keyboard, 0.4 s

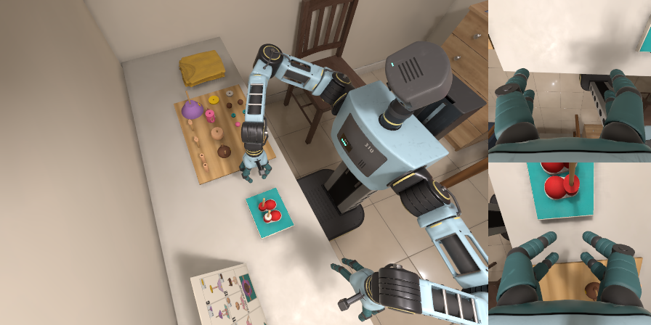R 29 828 375, 6 98 -21, -96 -1 -29, 36, tips 19 -26 131, 19 26 131, -19 25 131, -19 -26 131. L 283 735 -8, 0 100 0, -39 0 92, 112, tips 19 66 131, 19 -66 131, -19 -66 131, -19 66 131. Base. Camera 945, -2 89 46, 100 2 0

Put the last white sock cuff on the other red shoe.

R> a2 f4 w94 e11
